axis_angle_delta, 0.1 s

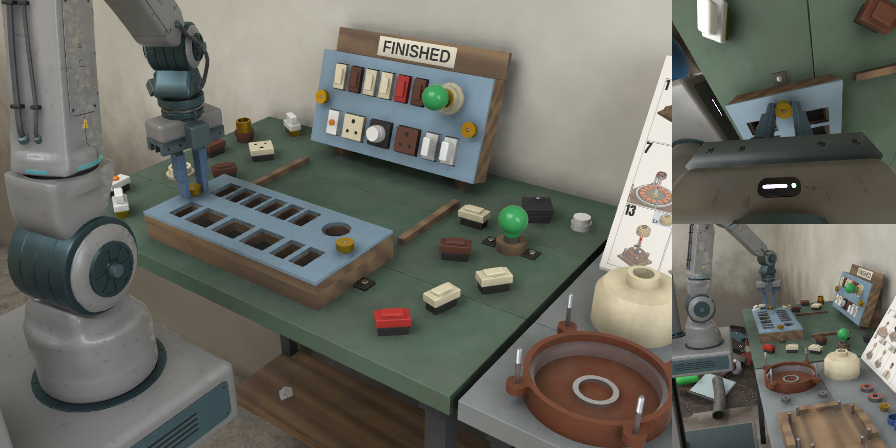R 365 156 61, 0 0 -100, 99 -14 0, 23. Camera -325 -735 565, 67 58 -47, 64 -77 -4

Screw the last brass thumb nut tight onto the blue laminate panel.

position: 0.0 0.0 0.0; rotation: 0.00 0.00 -1.00 29.0; gripper: 1.2
